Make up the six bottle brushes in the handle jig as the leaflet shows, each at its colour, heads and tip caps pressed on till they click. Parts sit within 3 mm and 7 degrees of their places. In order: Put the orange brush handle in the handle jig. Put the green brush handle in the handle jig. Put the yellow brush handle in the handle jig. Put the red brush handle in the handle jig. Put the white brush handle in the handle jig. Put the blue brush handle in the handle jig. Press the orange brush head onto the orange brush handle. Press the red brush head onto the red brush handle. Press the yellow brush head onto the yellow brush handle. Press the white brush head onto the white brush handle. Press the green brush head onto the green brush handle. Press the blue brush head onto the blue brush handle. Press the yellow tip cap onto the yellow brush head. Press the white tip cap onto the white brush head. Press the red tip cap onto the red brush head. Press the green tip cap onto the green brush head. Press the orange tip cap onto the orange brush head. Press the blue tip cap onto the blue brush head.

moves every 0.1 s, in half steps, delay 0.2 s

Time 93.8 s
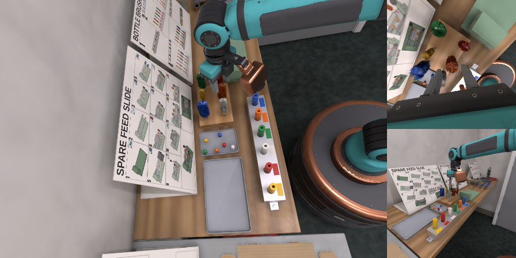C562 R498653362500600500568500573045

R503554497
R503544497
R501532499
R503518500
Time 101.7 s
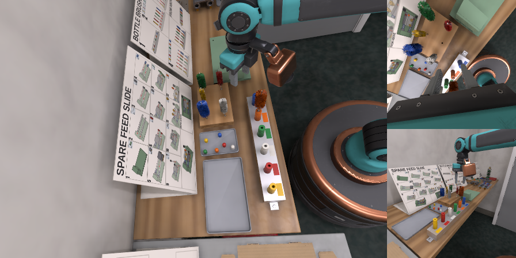C562 R509640361500600500568500573045

R459522555
R470516538500500500500
R486508520
R494502509
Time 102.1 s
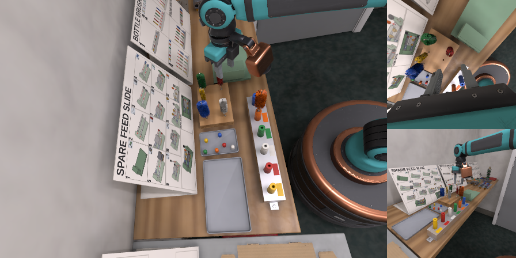C562 R501645373500600500568500573045

hold
hold
hold
R499518501500500500490
R494542506
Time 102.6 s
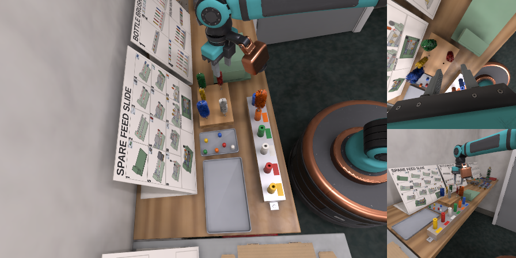C562 R500646373500600500568500573045

R490564510
R489574511
R492570511
R493562510
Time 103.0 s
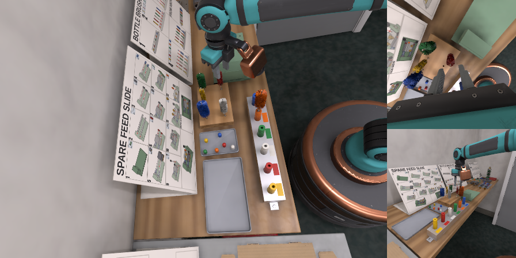C562 R498655375501600500568500574035

R496546507
R496532504
R499518501
hold
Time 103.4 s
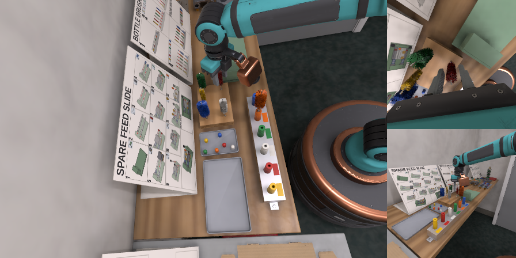C562 R497664376501600500568500573035

hold
hold
R503498500501500501465
hold
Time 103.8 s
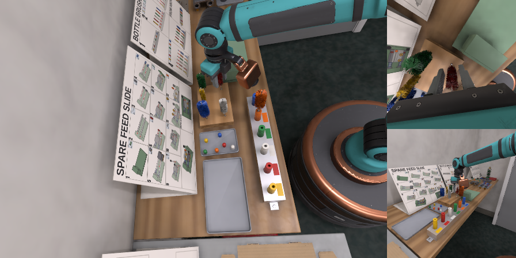C562 R497666376501600500568500573035

hold
hold
R501494499
R501476499
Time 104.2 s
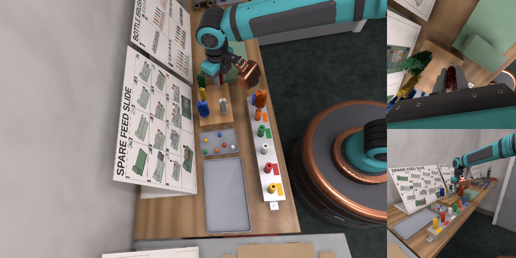C562 R497666376500600500568500573020

R501456499
R503436497
R503430497
R506430491
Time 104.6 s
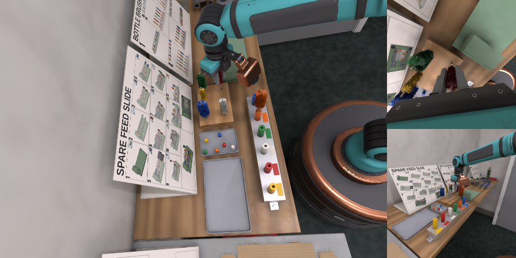C562 R497660376500600500568500573020

R511438483
R518440465
R527442448503500500500
R535436422
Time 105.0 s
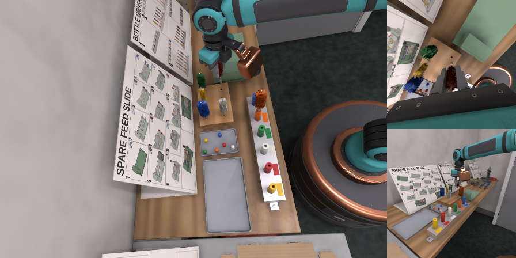C562 R498648373500600501568500573020

R543432399506500500500
R548434381504500501500
R546440368504500501500
R543454360503500503500
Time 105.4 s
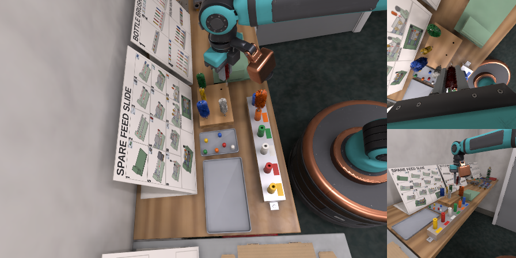C562 R505638356500600504568497573020

R540468354
R543486351499500504500
R547498350
R555508354496500501500
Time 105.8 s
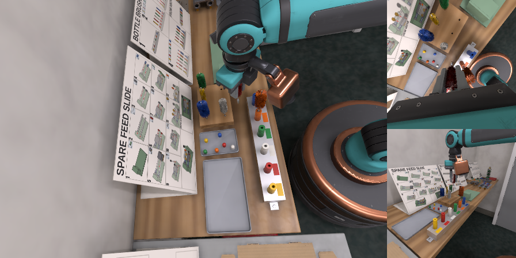C562 R512633332498600506568497573020

R557514363
R555518380494500500500
R548520395
R538518416
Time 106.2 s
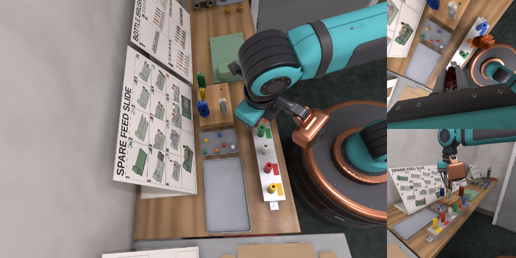C562 R521635311497600505568498573020

R531518435496498499500
R524520450
R518524462
R513530476
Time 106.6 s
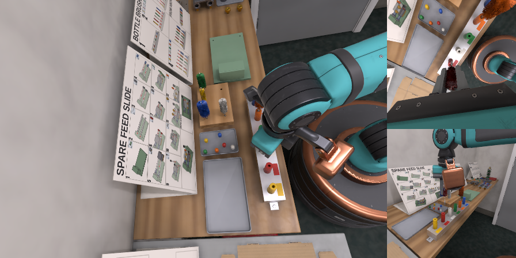C562 R527639298498600503568500573020

R508532486
R504524493
hold
hold
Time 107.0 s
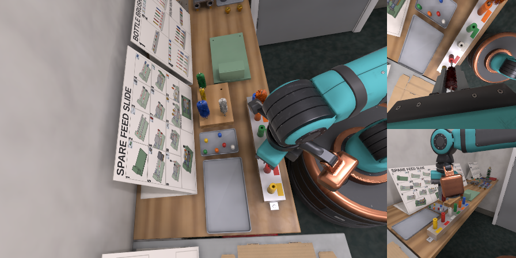C562 R528643295498600502568500574020

R501498501
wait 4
R501498501
hold
hold
R501500501
R500502503
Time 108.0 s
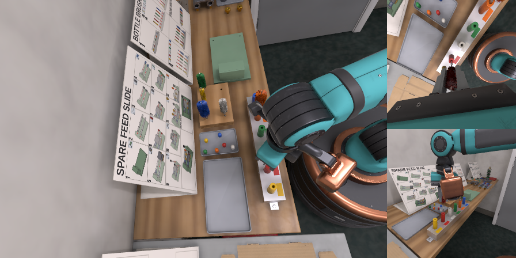C562 R528644296498600502568500574020

R499506501500500497500
R500510500
R500512500
R503512500
R501512501
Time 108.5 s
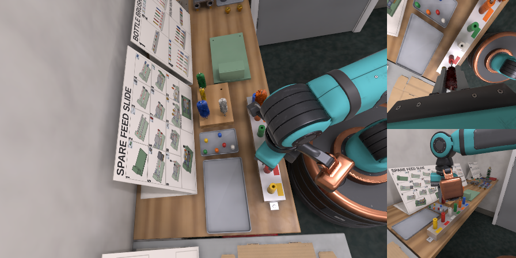C562 R527645296499600502568499573020

R501512501
R501512501
R503514500
R503516500
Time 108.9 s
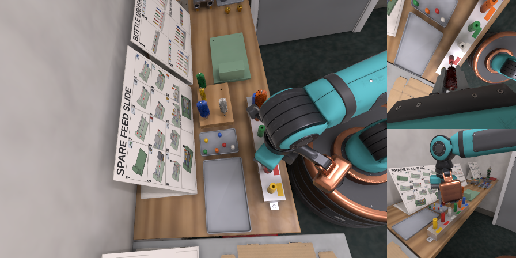C562 R527648296499600502568499574020

R503518500
R501518501
R501522501
R501524501
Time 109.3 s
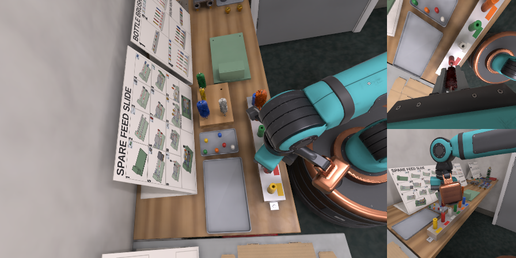C562 R527649296499600502568499574020

R503522500
hold
R500498500500500500500
R501498501
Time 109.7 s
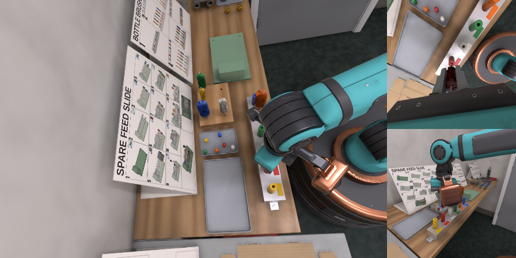C562 R527650296499600502568499574020

hold
hold
hold
hold
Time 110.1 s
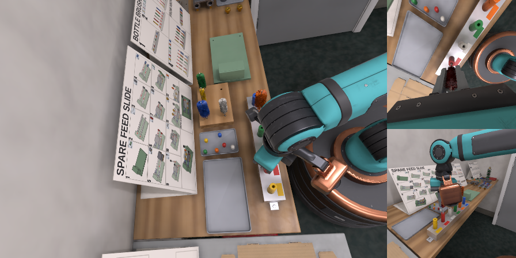C562 R527650296499600502568499573020

R501500501500500500514
hold
hold
hold
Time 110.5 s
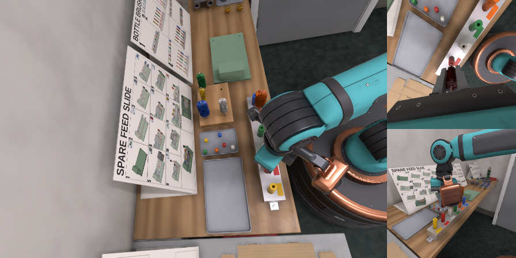C562 R527650296499600502568500573034

R503496500
R503484500
R503466500
R503444500
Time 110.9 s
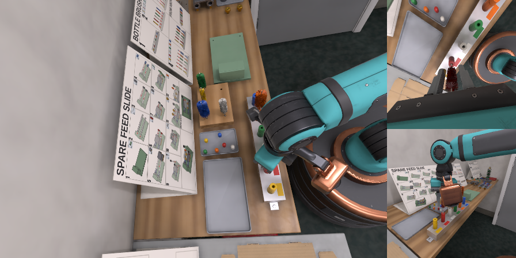C562 R527649296499600502568499573034

R503430500
R501430501
R500438503
R493452510500502500500
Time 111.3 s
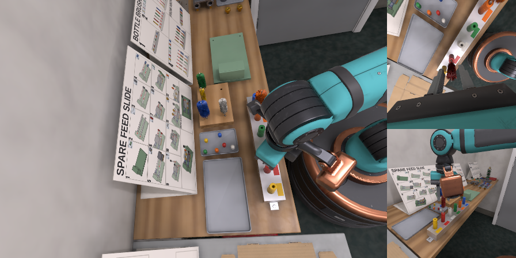C562 R528640296499600502568500574034

R487466521500504500500
R475480537500506500500
R466492551500508500500
R452502571500510500500
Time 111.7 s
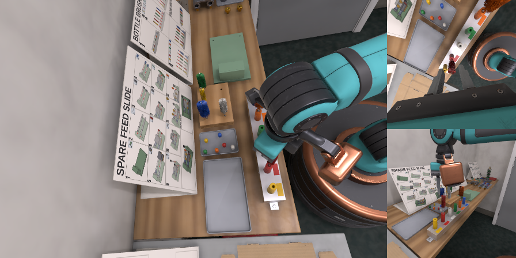C562 R525633299499600502569500572034

R440512589500512500500
R428522606500512500500
R421526616500514500500
R418528622500516500500
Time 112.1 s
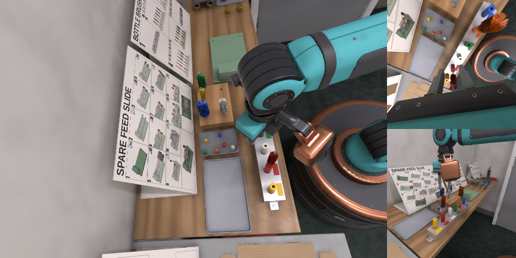C562 R515635312499600501574500568034

R416530625500516500500
R417530621500516500500
R423528615500516500500
R431526604500514500500
